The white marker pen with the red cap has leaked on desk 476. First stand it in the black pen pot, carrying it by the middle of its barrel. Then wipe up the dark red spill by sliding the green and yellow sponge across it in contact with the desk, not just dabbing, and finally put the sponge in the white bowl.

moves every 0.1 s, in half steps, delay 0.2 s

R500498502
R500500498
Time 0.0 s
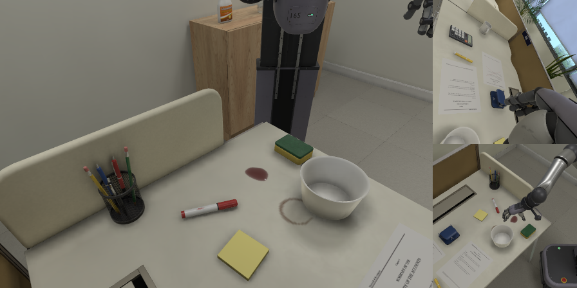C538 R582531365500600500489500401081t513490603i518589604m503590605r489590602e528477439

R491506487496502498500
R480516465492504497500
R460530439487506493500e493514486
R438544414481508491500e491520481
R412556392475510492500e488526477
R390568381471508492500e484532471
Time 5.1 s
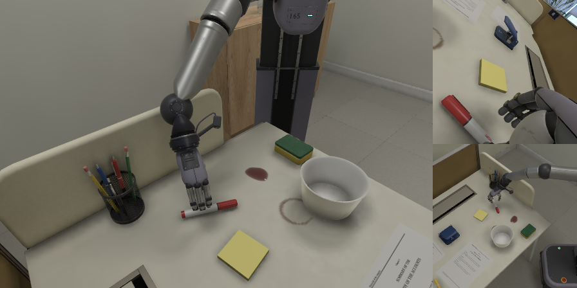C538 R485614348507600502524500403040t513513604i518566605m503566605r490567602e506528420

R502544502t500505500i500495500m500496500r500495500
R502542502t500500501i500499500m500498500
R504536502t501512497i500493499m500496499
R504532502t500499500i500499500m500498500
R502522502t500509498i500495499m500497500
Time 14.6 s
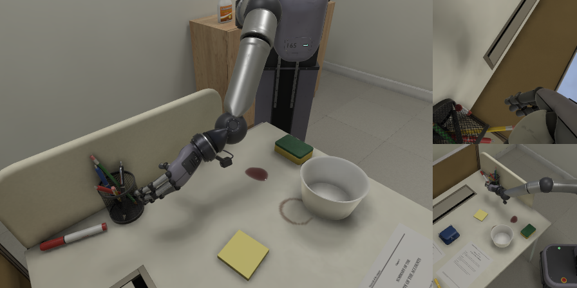C538 R460604346411542516482500402081t512489603i518589604m503589606r489590602e524539419

R502554502e500558500
R502542502e502550502
R502526502
hold
hold
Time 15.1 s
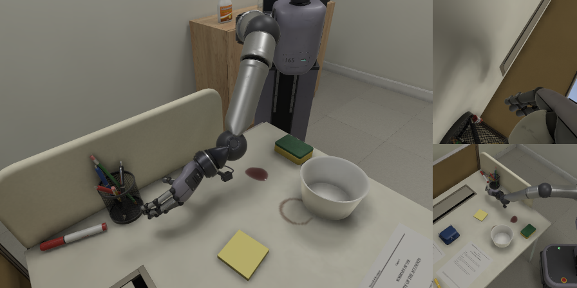C538 R460614346411543516482500402081t512489603i518589604m503589606r489590602e524550419

hold
R482502503
R462504507
R446506508
R443506510
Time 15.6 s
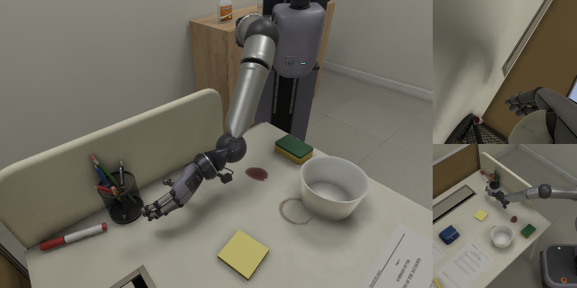C538 R458615347411542516482500402081t512489603i518589604m503589606r489590602e523551419

R449504510
R455502509
R461500509
R463498509
R464498508
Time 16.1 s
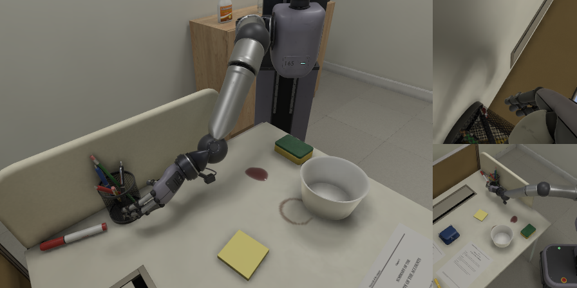C538 R448616348411542516482500402081t512489603i518589604m503589606r489590602e517553419

R466496508
R476498506
hold
hold
Rt500504501i500496501m500496499r500496500
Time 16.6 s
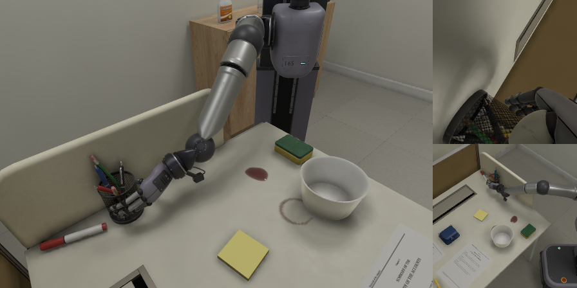C538 R442616349411542516482500402081t512489603i518589604m503589606r489590602e514553420

Rt500512501i500488501m500488499r500488500
Rt500509501i500487501m500489500r500488500
Rt500506500i500495500m500499500r500495500
Rt500504501i500501500m500499500r500499500
Rt500511502i500498501m500498500r500499500
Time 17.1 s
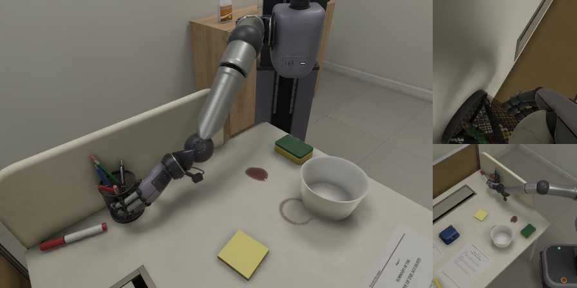C538 R441616349411542516483500402072t512496604i518579605m503581605r489581602e514554420

Rt501516502i499493501m500495500
Rt500516501i499492501r500497501
Rm500494500
hold
Rr500498500
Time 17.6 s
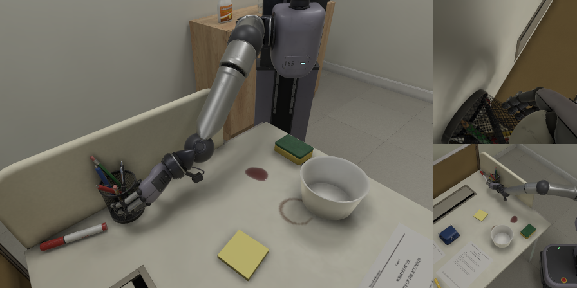C538 R442616349411542516482500402070t513498605i518580606m503582605r489582602e514553420

hold
hold
R510486499
R522478494
R541474485500492502500
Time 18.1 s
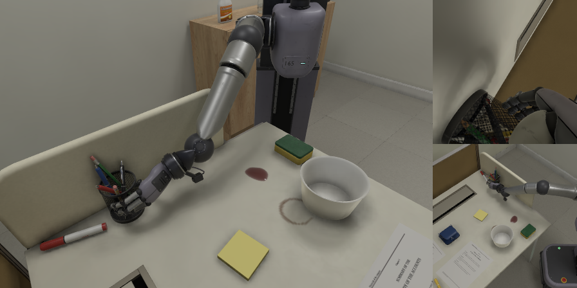C538 R442616349411542516482500402070t513498605i518580606m503582605r489582602e514553420

R554476476500484502500
R568482465500476502500i500492501r500497500e544488499
R573486457500470500500e544492499
R577490451500466500500e544498499
R579492446500464500500e540504499
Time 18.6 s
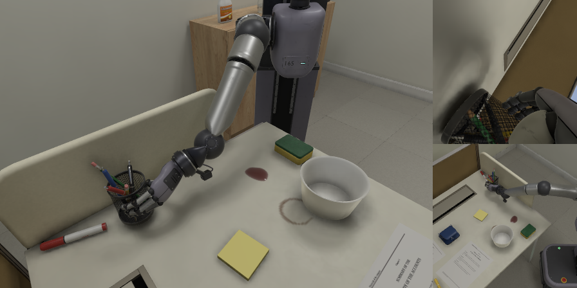C538 R451613344409542506493500400070t513498605i518580606m503581605r489582602e520550420

R576494445500464500500e530508498
R574498443500464500500t498515501r500497501
R570500439500462500500
R566502437500462500500
R562502438500462500500
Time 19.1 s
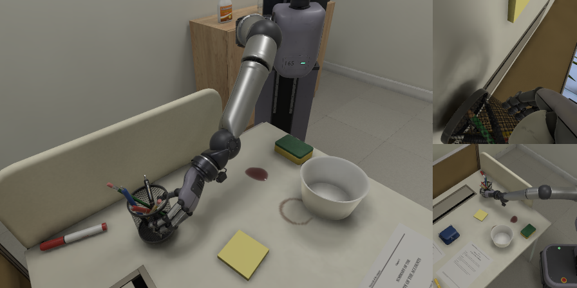C538 R466612331411542484518500402070t513498605i518580606m503581605r489582602e526552419

R554502442500464500500t497515501r501498500
R543506455500472500500
R530508468500480500500
R519514481498488500500
R509516491
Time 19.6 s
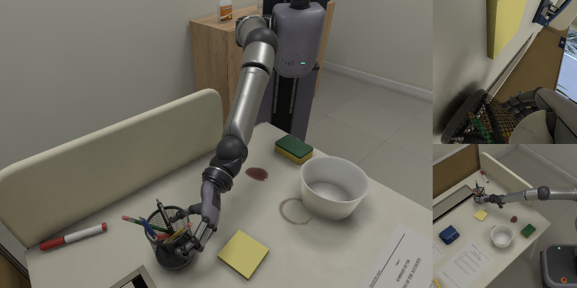C538 R476614320416542465539501408070t512498605i518580606m503581605r490582602e523556418

R506512498
hold
hold
hold
Rt500512501i500495501m500496500r500498500
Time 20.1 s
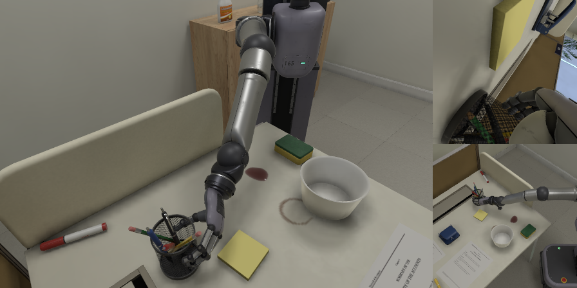C538 R478616319417542462541500409070t512498605i518580606m503581605r490582602e522559418

Rt500504500i500498500m500499500r500499500
Rt500499500i500501500m500501500r500501500
Rt499498500i500502500m500502500r500502500
Rt499497500i500503500m500504500r500504500
Rt500497500i500504500m500505500r500505500
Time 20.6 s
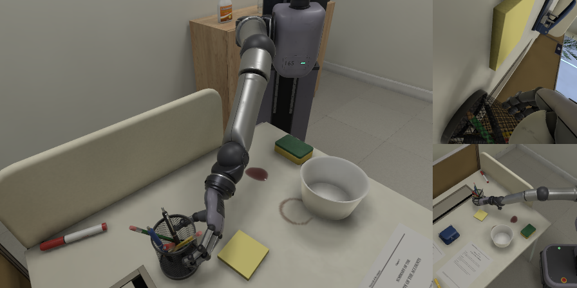C538 R478616319417542462541500409074t512496604i518581606m503582605r490583602e522559418

Rt500495499i500506499m500506500r500506500
Rt501496499i500505499
hold
hold
R504498504
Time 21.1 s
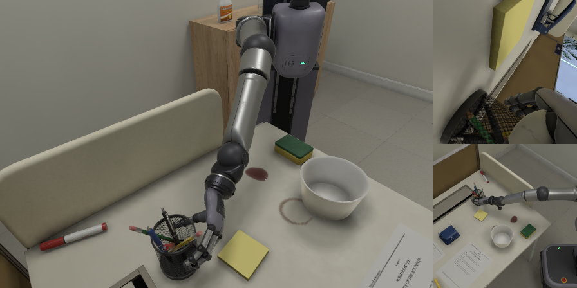C538 R478616319417542462541500409081t512490603i518588605m503589605r490590602e522559418

R525496512
R550494525
R573490535
R583488542e553442512
R584488550500502498500e539434517
